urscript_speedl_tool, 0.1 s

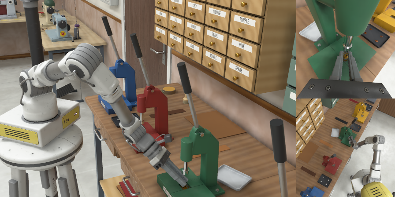R 129 771 1017, 71 64 -29, -38 0 -93, 14. Camera 824, 0 40 92, 100 0 0

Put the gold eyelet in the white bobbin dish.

speedl(in_tool([-0.018, -0.005, 0.017, 0.00, 0.00, 0.00]), a=5)
rq_move(210)
